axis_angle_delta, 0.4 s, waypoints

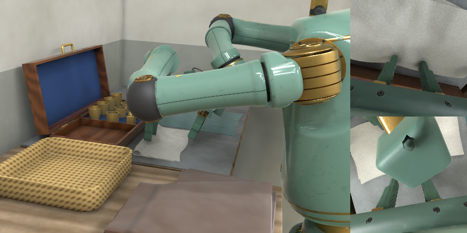R 404 25 44, 36 6 -93, 15 -99 0, 42. L 527 47 22, 11 1 -99, -18 98 -1, 43. Base. Camera 64 1033 411, 35 -89 -29, -92 -38 5

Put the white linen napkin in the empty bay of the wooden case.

right position: 0.0 0.0 0.0
left position: 0.1 0.0 -0.4; rotation: 0.11 -0.57 0.81 0.7; gripper: 4.0
base: 0.0 0.0 0.0
